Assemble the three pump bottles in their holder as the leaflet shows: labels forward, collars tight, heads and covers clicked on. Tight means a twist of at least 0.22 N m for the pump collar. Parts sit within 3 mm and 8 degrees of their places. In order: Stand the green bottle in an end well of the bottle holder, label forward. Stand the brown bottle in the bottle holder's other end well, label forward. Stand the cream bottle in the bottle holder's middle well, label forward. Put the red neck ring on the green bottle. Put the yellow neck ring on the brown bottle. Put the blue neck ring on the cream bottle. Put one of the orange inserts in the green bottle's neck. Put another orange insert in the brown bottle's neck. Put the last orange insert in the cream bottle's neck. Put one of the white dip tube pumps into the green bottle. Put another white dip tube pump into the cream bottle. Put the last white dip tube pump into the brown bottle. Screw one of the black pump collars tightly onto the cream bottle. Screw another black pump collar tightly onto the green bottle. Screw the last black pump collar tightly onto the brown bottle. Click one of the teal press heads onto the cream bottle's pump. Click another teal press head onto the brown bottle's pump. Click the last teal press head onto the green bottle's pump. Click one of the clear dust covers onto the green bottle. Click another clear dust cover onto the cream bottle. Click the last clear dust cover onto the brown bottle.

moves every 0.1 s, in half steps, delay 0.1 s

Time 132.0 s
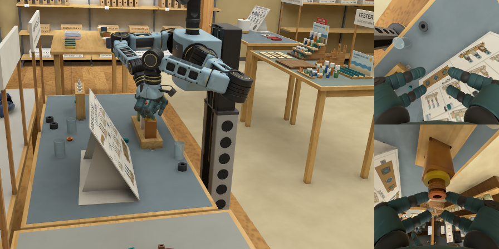C521 R473649662538578450580500560022t519482609i519520609m481516607r481483607e425596761 L475635610500600500455500411034t519525609i519475610m481475610r481525610e549599603

hold
hold
hold
Rt500501500i500498499
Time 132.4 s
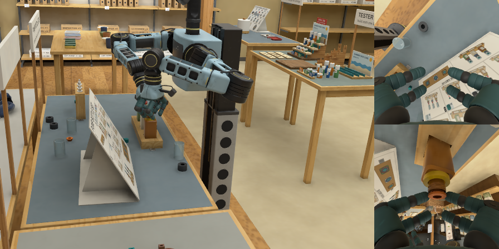C521 R473649662538577449580500560022t519482609i519520609m481516607r481483607e425596761 L475635610500600500455500411034t519525609i519475610m481475610r481525610e549599603

R502500502t500501500i500499500
R502502502t500498500i500502500m500502500r500498500
Rt500496499i500504500m500505500r500495500 L500498504
Rt500493500i500505501m500507501r500494501 L493502516500498500500
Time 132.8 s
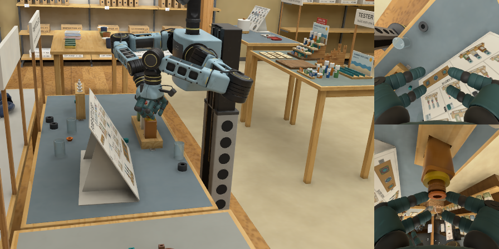C521 R473650662538577449580500560026t519480609i519522609m481517608r481482607e425596761 L475635610500600500455500411034t519525609i519475610m481475610r481525610e549599603

Rm500507501r500494501 L482504533
R500486502t500497500i500501500m500505501r500496501 L463506564500512500500
R500474508500502500500m500503501r500497501 L441508593500530500500
R490470536504504500500 L422506620500558500500
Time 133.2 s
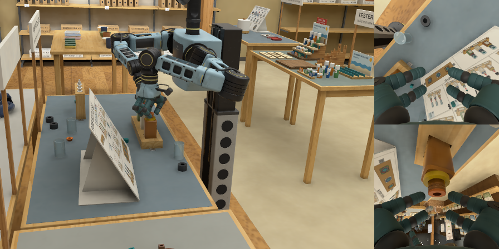C521 R473648662538577449580500560034t519475609i519525610m481524609r481476608e425595761 L469636618500600500450500414034t519525609i519475610m481475610r481525610e541596599

R481474569508510498500r500499501 L407502636500580500500
R469476609516516497500e485464593 L399502641502590500500e330432490
R459474634522520495500e490458618 L391504641502588502500e323436509
R455474652526526495500 L385508633502574502500e322444533
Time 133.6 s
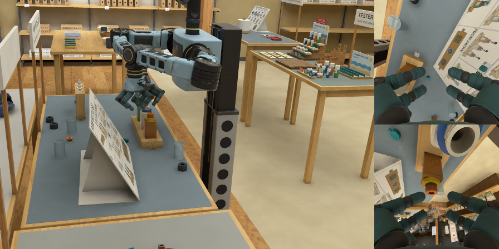C521 R468643678535580452585495553033t519475609i519525610m481524609r481475609e422589775 L452637641502600499415501447034t519525609i519475610m481475610r481525610e513584597

R454474658530528495500 L380514626502558502500e325462554
R454474660532532496500 L374522620504542502500e334478572
R454474660534536496500 L368530612504532504500e350490585
R454474660534538496500 L363542599504532504500
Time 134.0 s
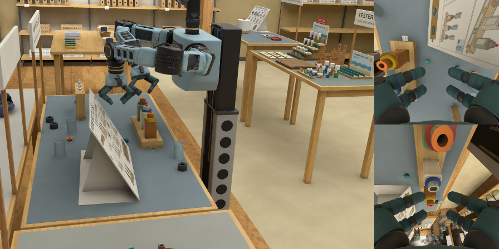C521 R459639705528587460593485533033t519475609i519525610m481524609r481475609e427583801 L430640661502600500404502474034t519525609i519475610m481475610r481525610e483579608

R454472662534540498500 L360552581502536504500
R454472660534542500500 L355560553502548504500
R454472660536544500500 L357566525502556506500
R454474658536544502500 L366564501502554506500
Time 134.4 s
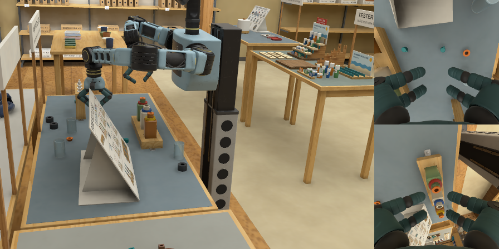C521 R450634733520593470598481505033t519475609i519525610m481524609r481475609e441582826 L405650672503600500400503500034t519525609i519475610m481475610r481525610e464584625

R452472658534544502500 L380560490500546506500
R452472658532544504500 L401554485500536506500
R454474660530544505500 L421550486500526506500
R456474660528542507500 L450550490500516504500
